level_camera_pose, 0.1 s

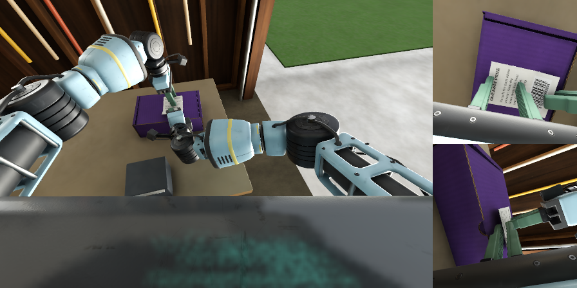R -164 449 442, -38 24 89, -3 -97 24, 8. L -171 450 521, 15 99 4, 13 2 -99, 40. Base. Head 0 56. Camera 1400, 0 83 56, 100 0 0
R459612361462524589497403524008 L457612380515599504513502401040 B500500500 E500500

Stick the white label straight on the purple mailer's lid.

R460611355462524589497403525009 L457613380515599507514504401040
